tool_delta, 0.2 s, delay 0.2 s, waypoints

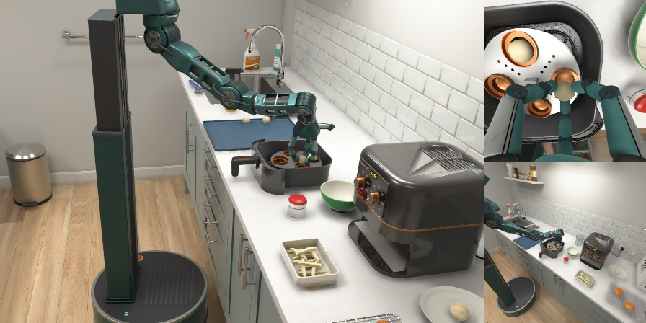R 261 773 1627, 0 100 0, -36 0 -93, 25, tips 0 -22 151, 17 10 151, -18 10 151. Base. Camera 878, 2 44 90, 100 -5 0

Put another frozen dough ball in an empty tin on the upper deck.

R500499509500500500485t500507496i493494496m507494496 B500500500
